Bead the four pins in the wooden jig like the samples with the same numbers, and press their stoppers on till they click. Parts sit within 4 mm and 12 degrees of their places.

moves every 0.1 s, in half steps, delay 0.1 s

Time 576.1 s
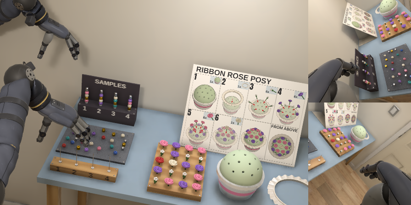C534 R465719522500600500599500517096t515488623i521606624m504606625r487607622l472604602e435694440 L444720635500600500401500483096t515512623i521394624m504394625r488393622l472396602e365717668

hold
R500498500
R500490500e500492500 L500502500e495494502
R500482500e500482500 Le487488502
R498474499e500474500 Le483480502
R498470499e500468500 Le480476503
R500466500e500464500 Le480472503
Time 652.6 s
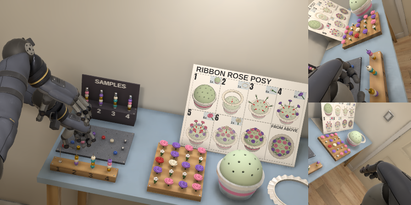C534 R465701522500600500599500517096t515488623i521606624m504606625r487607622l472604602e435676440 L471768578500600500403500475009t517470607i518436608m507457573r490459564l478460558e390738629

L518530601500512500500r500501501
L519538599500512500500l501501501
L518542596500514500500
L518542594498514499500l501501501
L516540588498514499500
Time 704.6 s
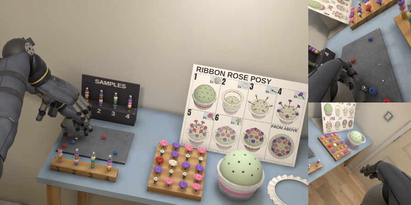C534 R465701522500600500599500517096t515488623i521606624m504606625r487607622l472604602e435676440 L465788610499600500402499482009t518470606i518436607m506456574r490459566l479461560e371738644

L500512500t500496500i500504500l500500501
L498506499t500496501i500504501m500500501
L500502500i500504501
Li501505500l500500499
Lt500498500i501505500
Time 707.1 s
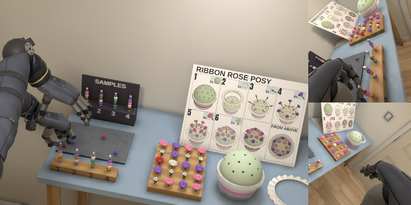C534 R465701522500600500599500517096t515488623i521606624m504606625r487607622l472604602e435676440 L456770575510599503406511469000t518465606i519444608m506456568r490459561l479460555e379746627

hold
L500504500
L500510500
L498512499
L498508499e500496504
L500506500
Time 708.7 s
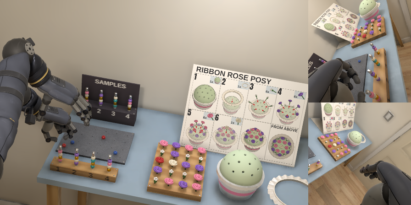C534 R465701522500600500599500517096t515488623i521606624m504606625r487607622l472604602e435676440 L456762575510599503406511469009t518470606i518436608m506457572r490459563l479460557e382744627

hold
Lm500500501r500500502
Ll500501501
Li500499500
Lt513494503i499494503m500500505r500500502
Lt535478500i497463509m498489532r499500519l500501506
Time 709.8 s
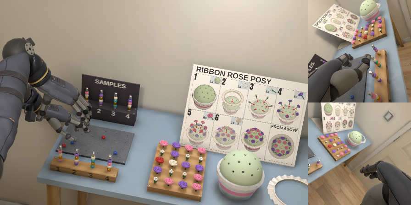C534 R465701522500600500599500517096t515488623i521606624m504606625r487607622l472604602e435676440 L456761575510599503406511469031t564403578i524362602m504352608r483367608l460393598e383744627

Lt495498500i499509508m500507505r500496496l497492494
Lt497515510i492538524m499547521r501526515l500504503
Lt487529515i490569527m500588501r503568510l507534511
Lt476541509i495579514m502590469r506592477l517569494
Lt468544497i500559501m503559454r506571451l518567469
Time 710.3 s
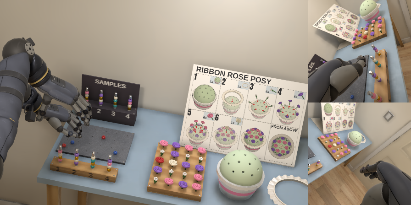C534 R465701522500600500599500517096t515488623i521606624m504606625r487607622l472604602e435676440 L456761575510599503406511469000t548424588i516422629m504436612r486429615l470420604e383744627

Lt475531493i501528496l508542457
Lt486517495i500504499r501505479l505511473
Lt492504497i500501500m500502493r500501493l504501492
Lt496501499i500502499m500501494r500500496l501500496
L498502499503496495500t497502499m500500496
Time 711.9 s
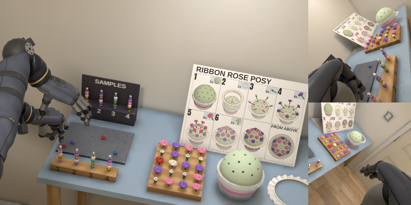C534 R465701522500600500599500517096t515488623i521606624m504606625r487607622l472604602e435676440 L455762574529595514415532459000t521456581i517453624m506456575r490460566l478462560e380747625

L502516501
L500512500
L498512499
L498514499
L499516502
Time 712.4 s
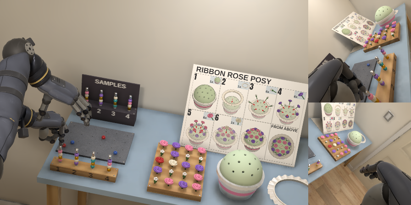C534 R465701522500600500599500517096t515488623i521606624m504606625r487607622l472604602e435676440 L455766574529595514415533459000t521456581i517452624m506456575r490460566l478462560e378748625

L497520501
L497524501
L497528501
hold
L498524504
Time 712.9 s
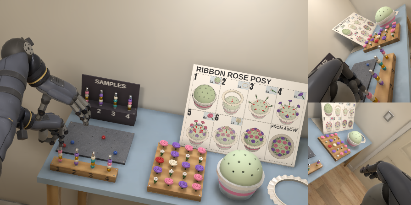C534 R464701522500600500599500517096t515488623i521606624m504606625r487607622l472604602e435676440 L455767574531594514415534459000t521456581i517451625m506456575r490460566l478462560e377748625

L499514502
L499502502
L502492501
L506482501
L525476495
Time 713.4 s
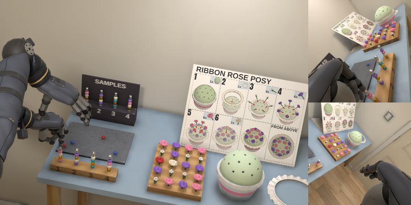C534 R465701522500600500599500517096t515488623i521606624m504606625r487607622l472604602e435676440 L456765575529595514415532459000t521456581i517452624m506456575r490460566l478462560e379748625

L546478491e540486485
L559488488
L558496490
L538498493
L515498497
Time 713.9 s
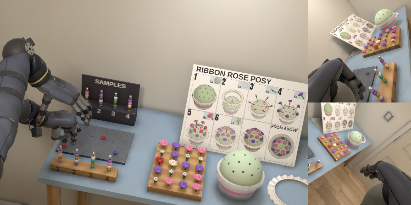C534 R465701522500600500599500517096t515488623i521606624m504606625r487607622l472604602e435676440 L468762572529595514415532459000t521456581i517452624m506456575r490460566l478462560e387745620

hold
L500500500
hold
hold
L500510500
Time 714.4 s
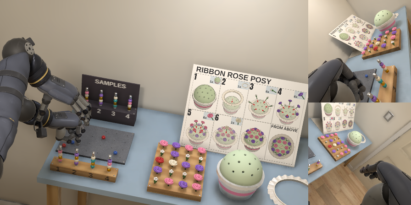C534 R465701522500600500599500517096t515488623i521606624m504606625r487607622l472604602e435676440 L469762572529595514415532459000t521456581i517452624m506456575r490460566l478462560e388745619

L499516502
L499516502
L500512500
L500512500
L498514499
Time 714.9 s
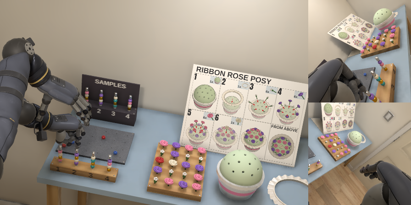C534 R465701522500600500599500517096t515488623i521606624m504606625r487607622l472604602e435676440 L469766572529595514415532459000t521456581i517452624m506456575r490460566l478462560e386746619

L498516499
L497520501
L497524501
L498528504
hold
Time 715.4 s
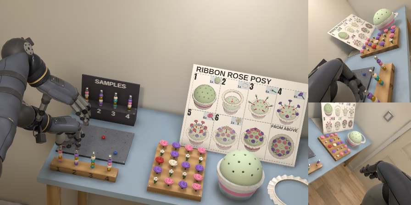C534 R464701522500600500599500517096t515488623i521606624m504606625r487607622l472604602e435676440 L469766572531594514415534459000t521456581i517451625m506456575r490460566l478462560e385747619

hold
L499516502
L499504502e505494503
L502492501
L506482501i500502499
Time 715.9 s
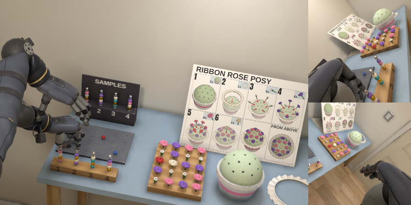C534 R465701522500600500599500517096t515488623i521606624m504606625r487607622l472604602e435676440 L469766572530594514415533459000t521456581i517452625m506456575r490460566l478462560e386746620

L525476495
L546478491
L559488488
L559496488i500499501
L538498493
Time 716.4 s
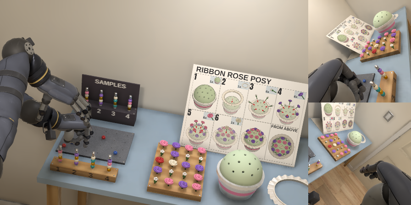C534 R465701522500600500599500517096t515488623i521606624m504606625r487607622l472604602e435676440 L480762570529595514414532459000t521456581i517453624m506456575r490460566l478462560e394742614

L515498497
hold
L499500502
hold
hold
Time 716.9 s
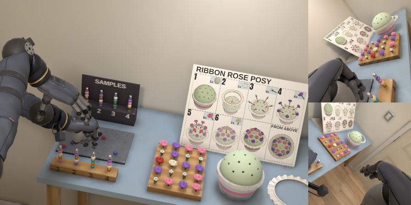C534 R465701522500600500599500517096t515488623i521606624m504606625r487607622l472604602e435676440 L482762570529595514415532459000t521456581i517452625m506456575r490460566l478462560e395742613

L500508500
L499516502
L499516502e499500506
L500512500
L500512500
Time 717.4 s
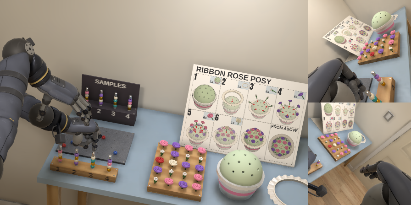C534 R465701522500600500599500517096t515488623i521606624m504606625r487607622l472604602e435676440 L482765570529595514415533459000t521456581i517452625m506456575r490460566l478462560e394742614

L500516500
L497516501i500501500
L497520501
L497524501i500501500
L499528502
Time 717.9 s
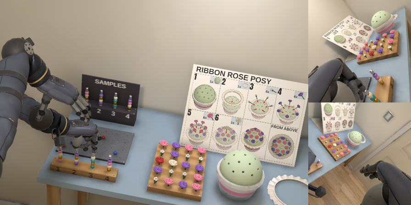C534 R464701522500600500599500517096t515488623i521606624m504606625r487607622l472604602e435676440 L482766570531594514415534459000t521456581i517453624m506456575r490460566l478462560e394743614

hold
hold
L499514502
L501502503
L501492503
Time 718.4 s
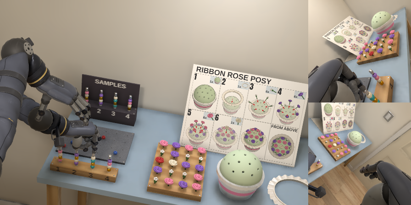C534 R464701522500600500599500517096t515488623i521606624m504606625r487607622l472604602e435676440 L482766570530594514415533459000t521456580i517452625m506456575r490460566l478462560e394743613

L506482501
L525476495
L546478491
L559488488
L559496488e535474473
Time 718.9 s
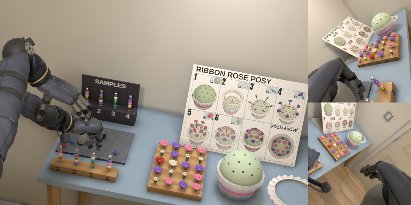C534 R464701522500600500599500517096t515488623i521606624m504606625r487607622l472604602e435676440 L489762569529595514415532459000t521456580i517452624m506456575r490460566l478462560e399739609

L538498493
L515498497
L503500499
hold
hold
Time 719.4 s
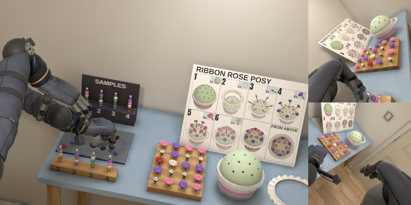C534 R465701522500600500599500517096t515488623i521606624m504606625r487607622l472604602e435676440 L496762568529595514415532459000t521456580i517452624m506456575r490460566l478462560e403737607

L500500500
L500500500
L499508502
L499514502
L499516502
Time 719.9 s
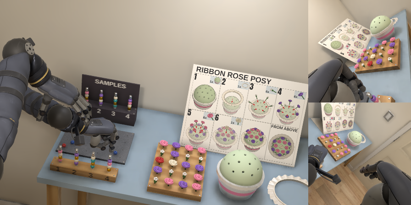C534 R465701522500600500599500517096t515488623i521606624m504606625r487607622l472604602e435676440 L496763568529595514415532459000t521456580i517452624m506456575r490460566l478462560e402737607

L500512500
L500514500
L498516499
L497516501
L497520501
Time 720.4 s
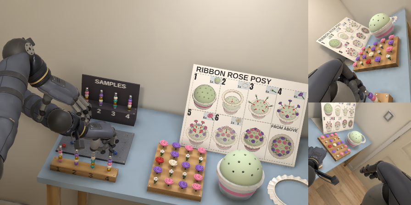C534 R465701522500600500599500517096t515488623i521606624m504606625r487607622l472604602e435676440 L496766568530594514415533459000t521456580i517452624m506456575r490460566l478462560e401738606

L499524502
L499528502
L498528504
hold
L500516504
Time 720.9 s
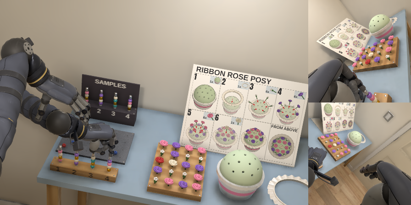C534 R464701522500600500599500517096t515488623i521606624m504606625r487607622l472604602e435676440 L496766567531594514415534460000t521456580i517451625m506456575r490460566l478462560e401739606

L500504504
L501492503
L502482501i500502499
L502474501
L500472500i500499500
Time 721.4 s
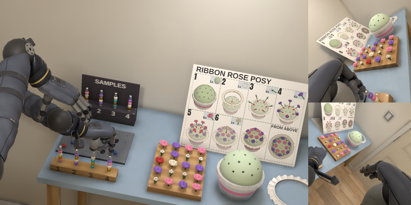C534 R465701522500600500599500517096t515488623i521606624m504606625r487607622l472604602e435676440 L496764568529595514415532459000t521456580i517453624m506456575r490460566l478462560e402738606

L500482500i500500501
L500494500i500501500
Li500501500
Li500499500
hold
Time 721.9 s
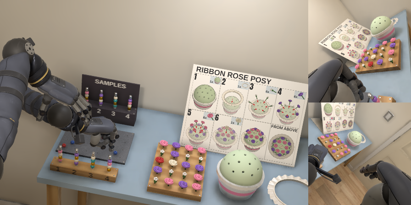C534 R465701522500600500599500517096t515488623i521606624m504606625r487607622l472604602e435676440 L496761568529595514415532459000t521456580i518454624m506456575r490460566l478462560e402737606

Lt501498505i499490503
Lt498508529i497476505
Lt495532543i497456503
Lt495552536i499450497l501499500
Lt496547517
Lt499530501
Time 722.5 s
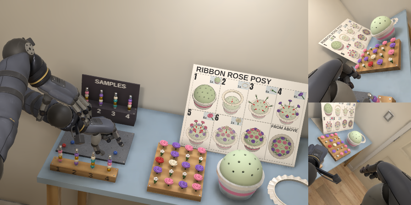C534 R465701522500600500599500517096t515488623i521606624m504606625r487607622l472604602e435676440 L496761568529595514415532459055t516500625i515404626m506456575r490460566l478461560e402737606

hold
hold
Lt500502499
hold
hold
L489500503499500502500t500492501i500503500e499498511
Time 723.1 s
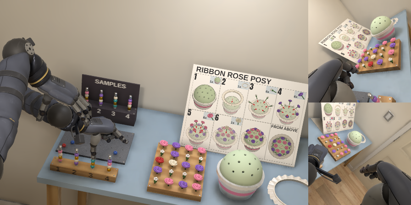C534 R465701522500600500599500517096t515488623i521606624m504606625r487607622l472604602e435676440 L496761568529595514415532459069t516512623i515399625m506456575r490460566l479461560e402737606

L478500504498500504500t500485501i500511500
L467498507497500505500t500483496
L459500509497500505500t500485490
L451500510498500508500t500486484i499508489
L444500511498500508500t500489486i500512482
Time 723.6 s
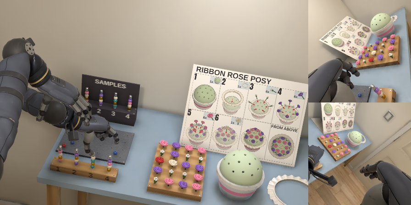C534 R465701522500600500599500517096t515488623i521606624m504606625r487607622l472604602e435676440 L487761569525596512413528459040t516489615i515412624m506456575r490460566l479461560e398740611

L439500512496500507500t501487492i501511484
L439500512496500507500t501489497i502509491e472512530
L439500512498500508500t501488499i501510498
L439500512498500508500i501512500
L439500512496500507500t500503499i500501499m500500499r500500499l500500499
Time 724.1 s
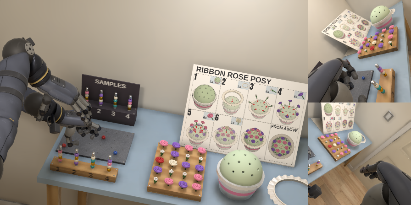C534 R465701522500600500599500517096t515488623i521606624m504606625r487607622l472604602e435676440 L470761573519598509412521458014t517472606i517431608m506456575r490460566l479461560e390743619

L440500511496500507500t500504500i500500499m500500497r500500497l500500498
L444500511498500508500t500502500i500503500m500500499r500500499l501500500
L451502510498500508500i500504500m500500501r500500501
L464512508498500508500t500496500i500504500
L477518505498500508500t500498500i500501500r500500501e487502511
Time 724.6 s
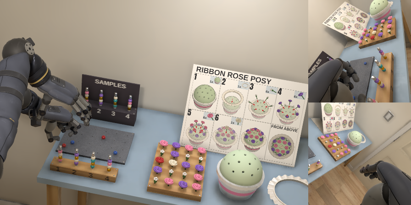C534 R465701522500600500599500517096t515488623i521606624m504606625r487607622l472604602e435676440 L456762575513599506410514458014t517474606i517434608m506456574r490460566l479461560e383746623

L489518503496500507500i500502499m500500499r500500499l500500499
L497514501497500505500t500499500i500501500m499500500r501500500l500501500
L500508500i500502500m500500499r500500499l500500499
Lt500499500i500502500m500500498r500500498l500500498
L500500500i500501500m500500501r499500500l500499500
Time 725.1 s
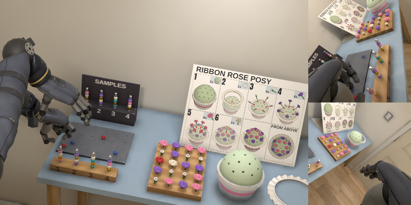C534 R465701522500600500599500517096t515488623i521606624m504606625r487607622l472604602e435676440 L455765575509599504410510458010t517472606i518436608m506457573r490460565l479461559e382747624

Lt500498499i500502499m500500499r500500499l500500499
L500504500t501499500i500499500m500500502r500500502l500500502
L505522498
L511540497t500498501i500501501
L510536499t500498499i500502499m500500499r500500499l500500499
L504524500t500497500i500503500m500499500r500499500l501500500
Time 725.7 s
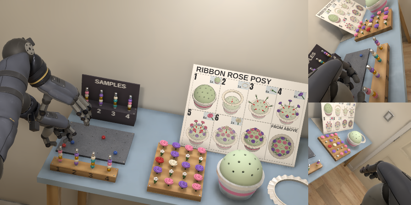C534 R465701522500600500599500517096t515488623i521606624m504606625r487607622l472604602e435676440 L456771575509599504410510458007t517469606i518437608m506457574r490460566l478461560e380748623

L500512500t500496500i500505500r500499500
L497506501m500500501r500500501
Li501505500
L500500500t500498500i501505500
Lt500498500i501505500
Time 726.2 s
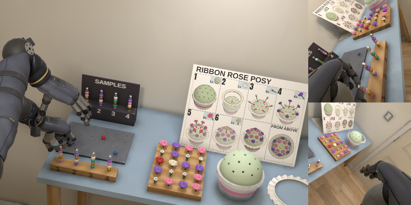C534 R465701522500600500599500517096t515488623i521606624m504606625r487607622l472604602e435676440 L456773575509599504410510458001t517465607i519442608m506457574r490460566l479461560e379748624

L500496500t500502499i500501499
L500492500t500500498i500501498m500500498r500500498l500500498
L500490500m500500497r500500497
Lt500497499i500502499m500500497l500500497
Li500502500m500500497r500500497
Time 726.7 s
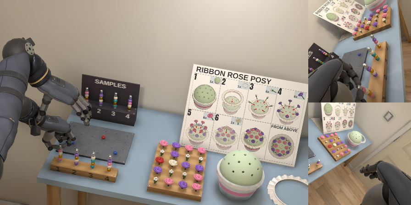C534 R465701522500600500599500517096t515488623i521606624m504606625r487607622l472604602e435676440 L456772575509599504410510458001t517466605i519444607m506457572r490460564l479461558e380748623

Lm500500497l500500498
Lr500499498l500499498
Lr500499498
hold
L500504500
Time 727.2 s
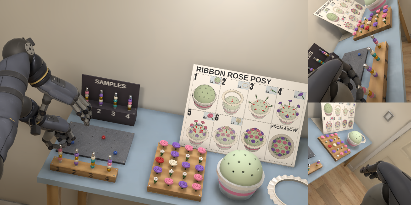C534 R465701522500600500599500517096t515488623i521606624m504606625r487607622l472604602e435676440 L456772575509599504410510458000t517465606i519444608m506457569r490459561l479460555e380748623

L500506500
L500508500t500499500i500501500
L500506500t500501500i500499500
Lt500503500i500498500
Lt500504501i500496500
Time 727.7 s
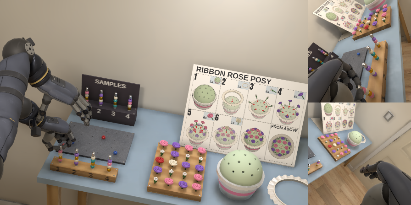C534 R465701522500600500599500517096t515488623i521606624m504606625r487607622l472604602e435676440 L456773575509599504410510458002t517466606i519443608m506457569r490459561l479460555e379748623

Lt500505501i499495500
Lt500502500i499494500m500500502r500500502l500500502
Lm500500504l500501503
L500498500m500501503r500500503
L500488500m500500502l500501503
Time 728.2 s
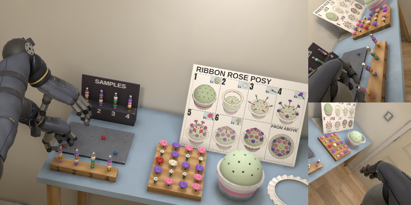C534 R465701522500600500599500517096t515488623i521606624m504606625r487607622l472604602e435676440 L456773575509599504410510458008t517470606i518436608m506457572r490459563l478461558e379748623

L500478500m500500502r500500502
L503474499r500500502
L510474499e519488499
L528480495r500501501e529486493
L545490493
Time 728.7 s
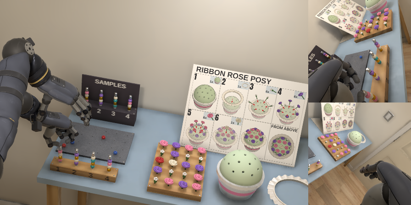C534 R465701522500600500599500517096t515488623i521606624m504606625r487607622l472604602e435676440 L460767574509599504410510458008t517470606i518436608m506457574r490460566l478461560e384746623

L553498490
L550504491
L533516493
L517526498t500499500
L505526498t500498500i500503499m500499499r500500499l501500499
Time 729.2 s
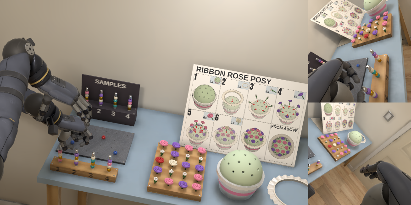C534 R465701522500600500599500517096t515488623i521606624m504606625r487607622l472604602e435676440 L470770573509599505410510458008t517470606i518436608m506457574r490460566l478461560e389745618

L503520499t500497500i500504500m500499501r499500500l501500500
L500512500t500496500i501505500
L500506500i500505500r500500501
Li501505500
Lt500498500i500505500
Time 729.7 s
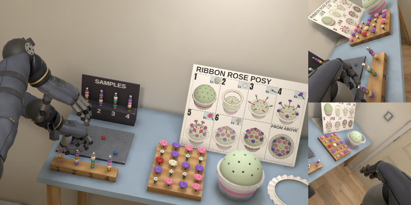C534 R465701522500600500599500517096t515488623i521606624m504606625r487607622l472604602e435676440 L470773573509599504410510458001t517466606i518443608m506456574r490460566l479461560e388746617

Lt500498500i500505500
L500496500t500500499i500501499m500500499r500500499
L500494500i501501498m500500497r500500498l500500498
L500490500t501497498i501503498r500500497l500500497
Lm500500497r500500497
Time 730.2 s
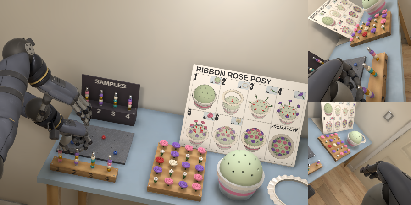C534 R465701522500600500599500517096t515488623i521606624m504606625r487607622l472604602e435676440 L470772573509599504410510458001t517466606i519444608m507456572r490460564l479461558e388745617

Lm500500497l500499498
Lm500500497r500499498l500499498
hold
hold
L498504499
L498506499t500499500i500502499
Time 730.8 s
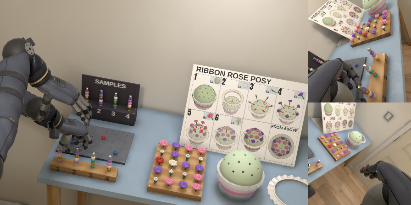C534 R465701522500600500599500517096t515488623i521606624m504606625r487607622l472604602e435676440 L470772573509599504410510458000t518465606i519444608m507456569r490459561l478460555e388745617

L500508500i500501500
L500506500t500501500i500499500
Lt500502500i500498500
Lt500504501i500496500
Lt500505501i500495500
